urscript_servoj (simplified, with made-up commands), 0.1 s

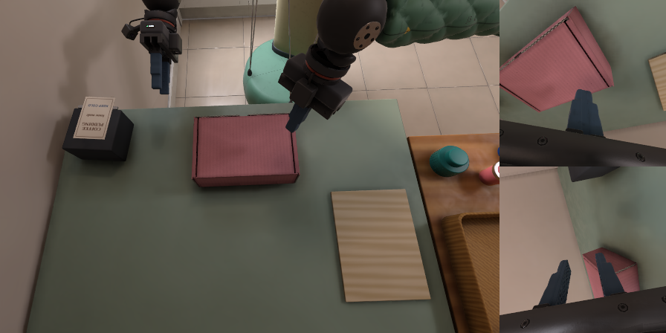R joints 5 12 -17 110 16 -40 -91, 792 -106 128, 87 36 -34, -32 -13 -94, 36. L joints 38 41 -48 108 45 -83 28, 785 207 161, 35 -13 -93, 35 94 0, 0. Torso joints 901. Base. Camera 1041 234 624, -29 -15 -95, -40 92 -2
right: servoj([0.0893, 0.2164, -0.2962, 1.9114, 0.2771, -0.6977, -1.5970])
right: rq_move(172)
left: servoj([0.6700, 0.7207, -0.8313, 1.8807, 0.7858, -1.4451, 0.4807])
left: rq_move(255)
set_torso([0.901])
set_base([0.000, 0.000, 0.0000])

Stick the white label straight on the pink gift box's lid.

right: servoj([0.0773, 0.2953, -0.2649, 1.9121, 0.3617, -0.6671, -1.6083])
